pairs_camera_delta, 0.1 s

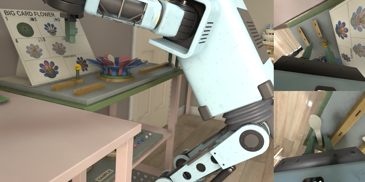R 201 -148 1637, -7 95 31, -97 0 -23, 28. L -237 -184 1050, -5 97 25, -44 -24 86, 42. Base. Camera 1085, 5 -97 -25

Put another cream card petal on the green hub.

R: position x=+0 y=+0 z=+0 rotation rx=+0.0 ry=+0.1 rz=-0.5 grip=-3 | L: position x=+0 y=+0 z=+0
